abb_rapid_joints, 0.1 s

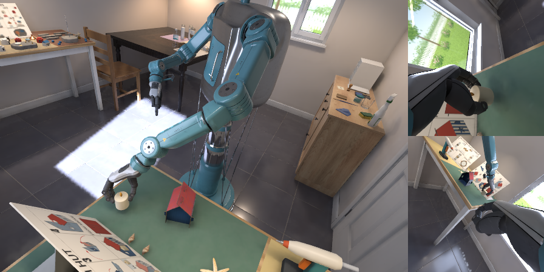R joints 31 24 -57 92 63 -51 -32, 378 1 123, -2 16 -99, 25 96 15, 0, tips 33 78 94, 29 110 121, 5 40 64. L joints 50 53 -86 59 35 -21 36, 514 494 65, 4 31 -95, -99 12 0, 37, tips 15 -21 124, 24 -73 125, 7 -74 125. Torso joints 500. Base. Camera 427 966 687, -26 -76 -59, -96 22 14
T_ROB_R: MoveAbsJ [30.9,24.0,-57.1,92.2,62.9,-50.6,-32.0], vmax, fine, tool0;
T_ROB_R: g_MoveTo 0.0;
T_ROB_R: Set_thumb [32.7,77.9,94.3];
T_ROB_R: Set_index [28.7,109.8,121.2];
T_ROB_R: Set_middle [5.4,40.1,63.6];
T_ROB_L: MoveAbsJ [50.1,52.7,-86.0,59.3,34.8,-21.0,36.0], vmax, fine, tool0;
T_ROB_L: g_MoveTo 37.4;
T_ROB_L: Set_thumb [15.5,-21.0,123.9];
T_ROB_L: Set_index [24.3,-73.1,125.3];
T_ROB_L: Set_middle [6.6,-73.8,125.3];
Set_torso [500.4];
Set_base [0.0,0.0,0.0];

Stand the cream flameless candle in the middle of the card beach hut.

T_ROB_R: MoveAbsJ [30.9,24.0,-57.1,92.3,62.9,-50.6,-31.9], vmax, fine, tool0;
T_ROB_R: Set_thumb [32.7,77.8,94.6];
T_ROB_R: Set_index [28.9,110.5,121.5];
T_ROB_R: Set_middle [5.3,40.1,63.5];
T_ROB_L: MoveAbsJ [44.8,60.3,-81.1,74.9,24.5,-26.3,43.6], vmax, fine, tool0;
T_ROB_L: g_MoveTo 22.4;
T_ROB_L: Set_thumb [16.3,-32.7,121.9];
T_ROB_L: Set_index [23.6,-66.7,124.2];
T_ROB_L: Set_middle [6.4,-67.3,123.9];
Set_base [0.0,0.2,0.0];
